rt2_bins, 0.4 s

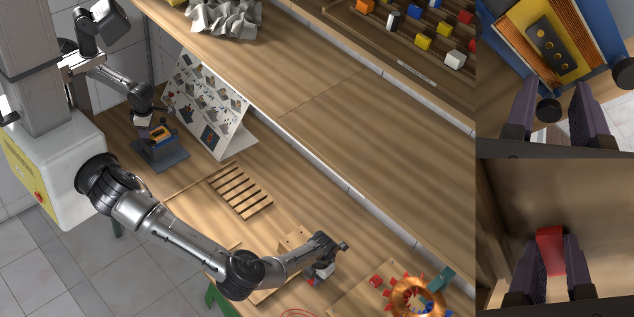R 466 -606 16, 0 0 -100, 3 -100 0, 20. L 403 179 109, 0 0 -100, -74 -67 0, 32. Base. Camera -344 -1048 1544, 47 47 -74, 73 -68 3

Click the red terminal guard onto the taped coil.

0 128 128 128 128 128 128 252 109 150 128 128 128 128 168 128 128 128
